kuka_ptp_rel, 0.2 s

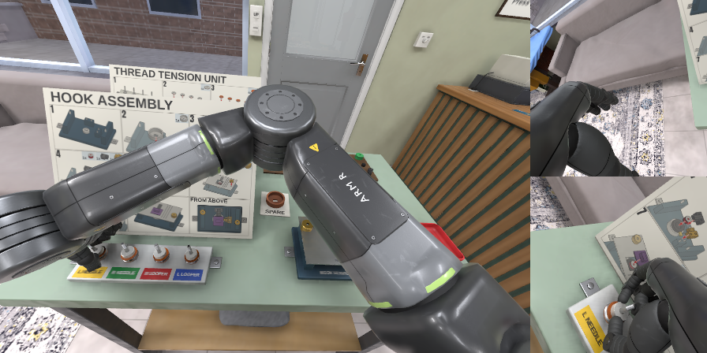R joints 116 -1 -101 97 -113 81 -81, 470 123 26, 1 0 -100, 100 5 1, 8, tips 18 30 106, 18 63 108, 6 44 66, -10 42 59, -22 41 54. L joints 132 68 -67 100 92 -109 32, 419 370 311, 0 0 -100, -100 0 0, 96, tips 15 12 123, 21 -106 124, 4 -106 125, -13 -107 122, -28 -104 102. Torso joints 183. Base. Head -29 32. Camera 153 -41 415, 65 -41 -64, -48 -87 8

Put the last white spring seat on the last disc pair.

R: PTP_REL {A1 -0.29, A2 -0.01, A3 0.12, A4 -0.11, A5 -0.23, A6 0.13, A7 -0.12}
R: GRIP(4.8)
R: SET_thumb({thumb_x 0.1, thumb_y -1.5, thumb_z 0.3})
L: PTP_REL {A1 -0.05, A2 0.06, A3 0.01, A4 0.05, A5 0.01, A6 0.03, A7 0.00}
